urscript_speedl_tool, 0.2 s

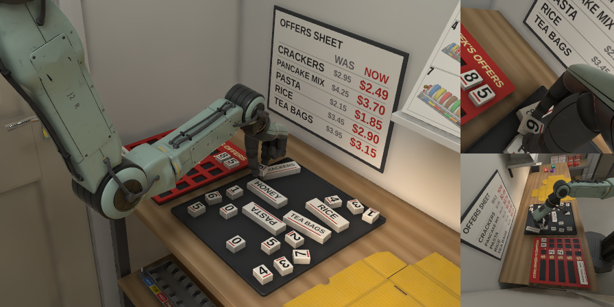R 93 715 1082, 1 100 2, 55 -2 84, 12, tips 19 33 149, 21 76 150, 8 52 87, -14 49 77. Camera 775, 1 53 85, 100 -2 0

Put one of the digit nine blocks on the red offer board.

speedl(in_tool([0.055, -0.020, 0.003, 0.01, 0.00, 0.98]), a=5)
rq_move(234)
set_thumb([0.000, 0.000, 0.000])
set_index([0.000, 0.000, 0.000])
set_middle([0.000, 0.000, 0.000])
set_ring([0.000, 0.000, 0.000])
